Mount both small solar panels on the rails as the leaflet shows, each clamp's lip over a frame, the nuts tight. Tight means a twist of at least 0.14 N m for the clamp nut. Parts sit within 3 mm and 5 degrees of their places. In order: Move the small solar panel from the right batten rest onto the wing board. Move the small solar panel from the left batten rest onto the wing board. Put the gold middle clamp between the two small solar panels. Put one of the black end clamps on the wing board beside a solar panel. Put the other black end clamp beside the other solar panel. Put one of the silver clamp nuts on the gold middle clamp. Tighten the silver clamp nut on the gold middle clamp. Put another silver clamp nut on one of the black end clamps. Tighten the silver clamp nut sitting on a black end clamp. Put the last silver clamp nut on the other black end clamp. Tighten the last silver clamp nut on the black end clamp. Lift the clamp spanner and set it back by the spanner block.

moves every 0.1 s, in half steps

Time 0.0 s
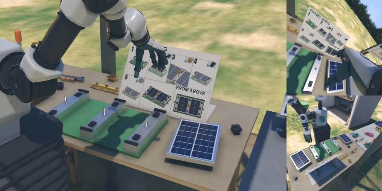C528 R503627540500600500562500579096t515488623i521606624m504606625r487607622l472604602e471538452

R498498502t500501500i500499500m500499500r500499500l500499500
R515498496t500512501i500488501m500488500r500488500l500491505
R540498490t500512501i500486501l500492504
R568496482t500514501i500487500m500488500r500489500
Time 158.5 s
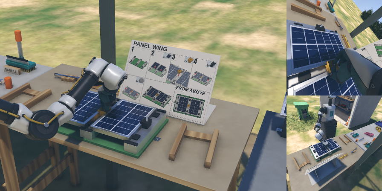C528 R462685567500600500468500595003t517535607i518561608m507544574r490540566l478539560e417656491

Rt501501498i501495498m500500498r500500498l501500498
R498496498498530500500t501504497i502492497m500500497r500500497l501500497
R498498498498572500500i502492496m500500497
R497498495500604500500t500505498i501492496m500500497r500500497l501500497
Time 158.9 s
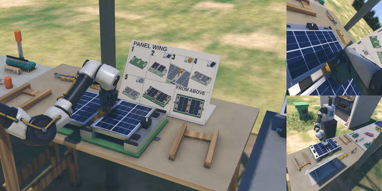C528 R462685567500600499488501599002t518535605i519559608m507544571r490540563l479539557e415659488

R495498495500614498500m500500497r500500497
R494498497500618498500m500500497l500500498
R494498497500618500500m500500497r500500497l500500498
R494498497500620500500m500500497l500500498
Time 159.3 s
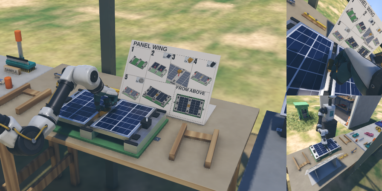C528 R462685567500600500561500579001t518535605i518559608m507544568r490540560l479539555e404670489

R494498499498620500500
R494498499498624498500m500500497r500501498l500501498
R494498499498624498500
R494496501498608498500t500503499i501495498m500500499r500500499
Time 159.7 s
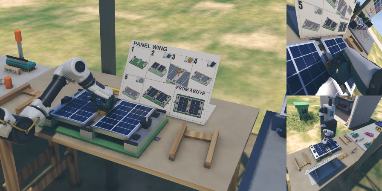C528 R461685566499600500600501500002t518535605i518559608m507544564r491541557l479540552e391671507

R496494501498566498500t500501500i500499500m500500501r500499501l500499501
Rt500498500i500502500m500500502
R496492499500506500500t501496500i500504499
R496492499500484500500t501499500i500501500
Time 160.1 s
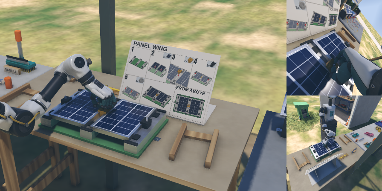C528 R461685567500600500598500481006t518532605i518562608m507544566r491540558l478539553e390668514

R498492500500442500500t500497501i499504500m500500502r500500502l501500502
R500496498500402500500m500499505r500500503l501499502
R501494496500382500500m500500506r500499503l500501504
R499496496502376500500m500500505r500500502l500500504
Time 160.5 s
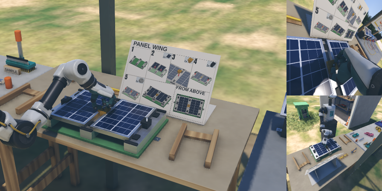C528 R462684567500600499590501544009t518530606i517565608m507544571r491539561l479539556e394672502

R498494500502378500500t500499500m499500503r500500502
R498494500502380500500r500500502
R498494502502382500500m500500501r500500502l500500501
R498496500502384502500i500500499m500500501l500500501
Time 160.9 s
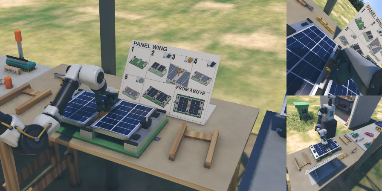C528 R462685567501600498530501596010t518529606i517565608m506543573r491539564l479539559e408667486

R500494502504386503500r499500502
R500494502504392503500
R498494502504426503500r500501501
Rr500501501
